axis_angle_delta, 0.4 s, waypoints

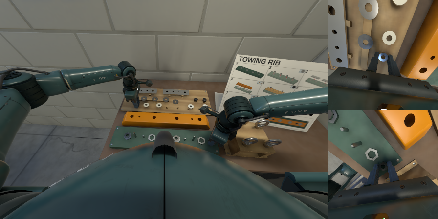R 292 -206 882, 0 -1 -100, 84 -54 0, 24. L 509 154 867, 0 -1 -100, -100 6 0, 25. Base. Head 0 52. Camera 104 0 1333, 62 0 -79, 0 -100 0

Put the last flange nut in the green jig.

right position: 0.1 2.6 1.8; gripper: 1.5
left position: 0.0 0.0 0.0; rotation: -0.40 -0.82 -0.42 0.1; gripper: 1.6
base: 0.0 0.0 0.0
head: 0.1 0.0
